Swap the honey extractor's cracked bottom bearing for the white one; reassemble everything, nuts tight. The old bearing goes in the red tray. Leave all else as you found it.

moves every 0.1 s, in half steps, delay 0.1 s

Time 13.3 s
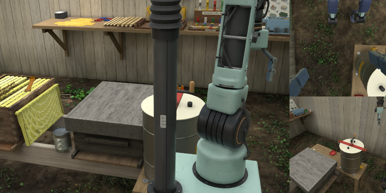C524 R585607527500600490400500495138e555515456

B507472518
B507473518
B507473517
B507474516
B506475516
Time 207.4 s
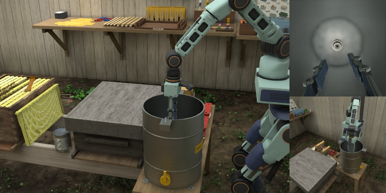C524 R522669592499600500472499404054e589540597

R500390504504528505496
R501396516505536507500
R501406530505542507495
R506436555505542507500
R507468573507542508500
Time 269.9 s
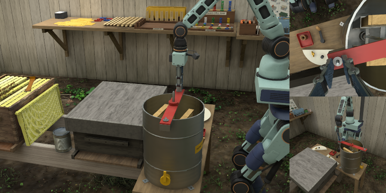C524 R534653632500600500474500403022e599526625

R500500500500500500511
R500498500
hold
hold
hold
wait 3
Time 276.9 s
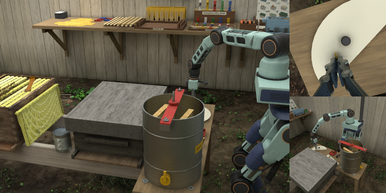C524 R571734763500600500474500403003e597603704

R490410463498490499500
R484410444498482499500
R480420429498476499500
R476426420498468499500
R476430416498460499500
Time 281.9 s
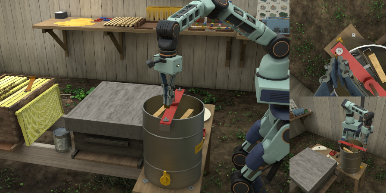C524 R513637553500600500427500568003e567559620

R496536500
R502528501
R502522501
R500520500
R500518500
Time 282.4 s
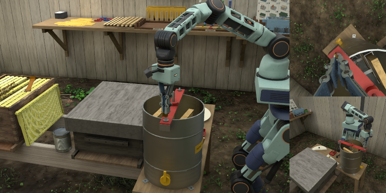C524 R512646553500600500427500568003e566562621

R500510500
hold
hold
R500500500500548500500
R500502500501594498500
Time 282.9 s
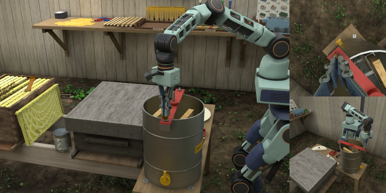C524 R512648553500600500430500571003e566562620

R500500500501612498500
R500500500503612499500
R499500502503614499500
R499500502501616498500e508488484
R499500502501614498500
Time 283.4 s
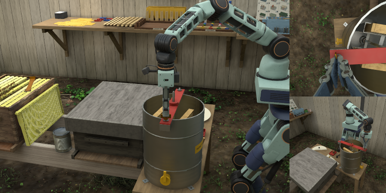C524 R512648552499600500537501593003e569557616

R499500502502614496500
R499500502502614496500
R499502502501616498500
R501502503501616498500
R501502503501614498500
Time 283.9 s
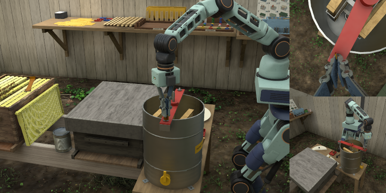C524 R512648552500600500598500522003e573553610

R500502504503614499500
R500502504503614499500
R500502504503614499500
R500502504504614497500
R500502504504614497500e508498480
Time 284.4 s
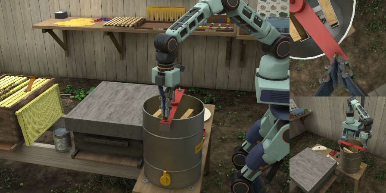C524 R512648552499600499566500425003e577550604

R500504504504614497500
R500504504504614497500
R500504504502614496500
R500504504501612498500
R500504504503612499500
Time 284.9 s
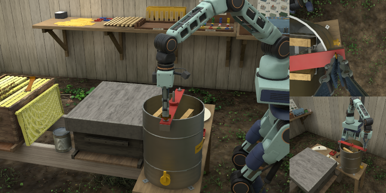C524 R512648552500600499466499406003e581548598

R500504504504616497500
R500504504503614499500
R500504504503614499500
R500504504503614499500
R500504504503612499500
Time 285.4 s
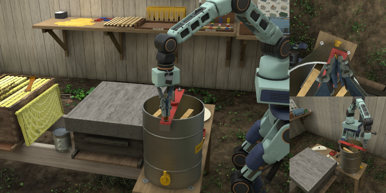C524 R512648552500600499401500486003e584548591

R500504504503612499500
R500504504503614499500
R500504504503610499500
R497504505504584500500
R497504505504558500500
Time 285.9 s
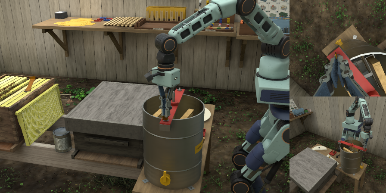C524 R512648552500600498436501577003e588549585

R499506506504544497500e510514467
R498508508504540497500e525530434
R499508511505540498500e535550410
R497506510504532500500e532554420
R496506507504516500500e517536455
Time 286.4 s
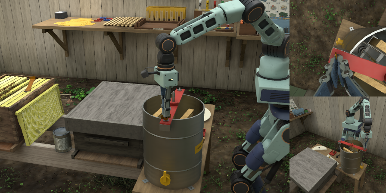C524 R512648552500600498472502596003e595556570

hold
hold
hold
R497506510503500499536
hold
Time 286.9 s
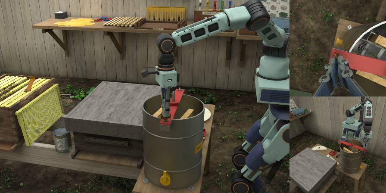C524 R512648552500600499476501597003e595558568

hold
hold
R502504496
hold
R500500500500476500510
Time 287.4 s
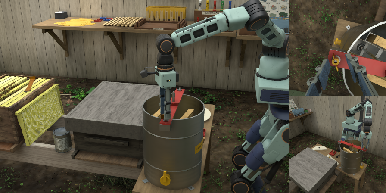C524 R512648553501600500476500597042e595558568

R500500500500430500500
R500500500500396500500
R500498500497382501500
R501500498498382499500
R500500500498380499500e492488520
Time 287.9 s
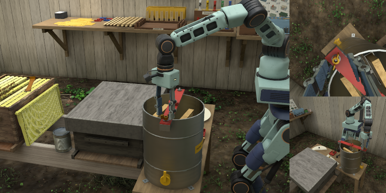C524 R512648553500600500414500551052e593554573

R500500500498380499500
R501500498498380499500
R500500500499382502500
R500500500499382502500
R503498499498380499500
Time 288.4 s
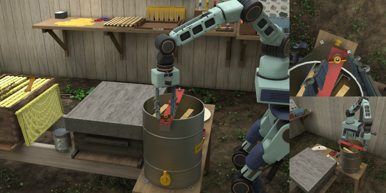C524 R512648553500600500417500445052e590551580

R500500500498380499500
R498500499498382499500
R500500500500382500500e490498520
R500500500500382500500
R503500499498380499500
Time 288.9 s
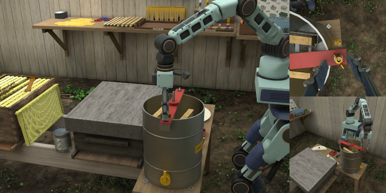C524 R512648553500600500513500401052e587549586

R500498500498380499500
R500500500497380501500
R501500498499382502500
R500500500500380500500
R500500500500382500500e488502519
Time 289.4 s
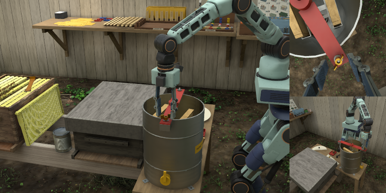C524 R512648553500600500598500480052e583548594

R500500500498382499500
R501498498497380501500
R500500500497380501500
R500500500500380500490
R500500500500382500500
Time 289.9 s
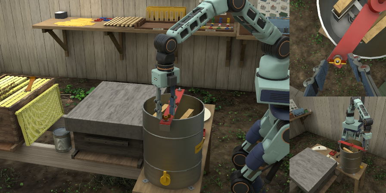C524 R512648553500600500569500573052e579549600

R500500500497382501474
R500500500497382501500e489504521
R500500500499406502464
R501500498500450500500
R500500500
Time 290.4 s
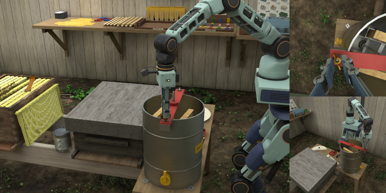C524 R512648553500600500478500598011e576551605

hold
hold
R499500502500500500500
R499500502500522500500
R498500504500570500500
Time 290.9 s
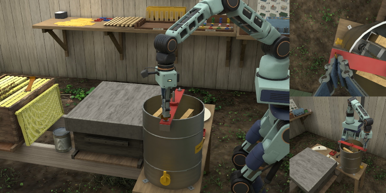C524 R512648552500600500477500597003e576550605

R498500504503606499500
R498500504503620499500
R498502504503622499500
R498502504501620498500
R498502504501622498500
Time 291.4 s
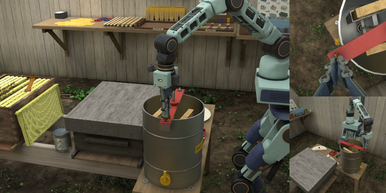C524 R512648552500600499569501573003e580549599

R499502506503622499500
R499502506503622499500
R499502506503622499500e514500469
R499502506504622497500
R499502506504620497500
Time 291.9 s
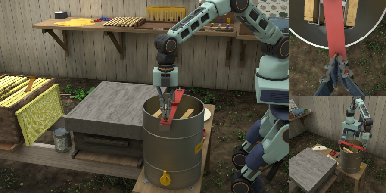C524 R512648552500600499591500458003e584548592

R499502506503620499500
R501502507503622499500
R501502507504622497500
R499502506504624497500
R499502506504622497500e514514464
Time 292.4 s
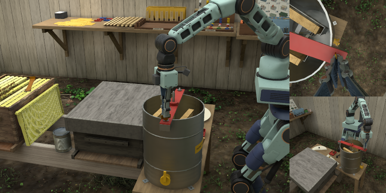C524 R512648552499600499514499401003e587549586

R499502506504620497500
R499502506504620497500
R499504506501622498500
R499504506501624498500
R499504506503622499500
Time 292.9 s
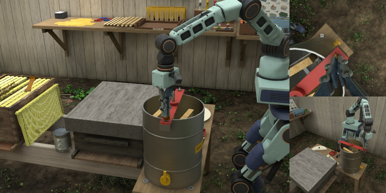C524 R512648552500600499411500454003e591552578

R499504506503622499500
R499504506503622499500
R498504508503620499500
R498504508504620500500e511520470
R496504507504622500500e512522468
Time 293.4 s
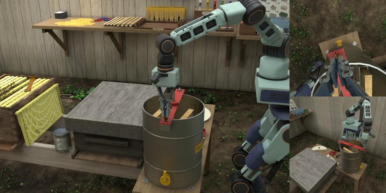C524 R512648552500600498414501551003e594555572

R496504507504622500500e510522471
R496502507504600500500e506520479
R496502507503552499500e501514489
hold
R495502509503504499500
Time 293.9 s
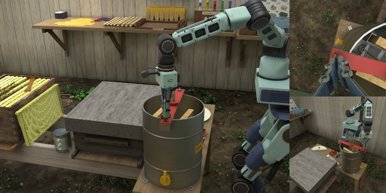C524 R512648552500600499475501597003e596558568

hold
hold
R495502509503500499536
hold
hold
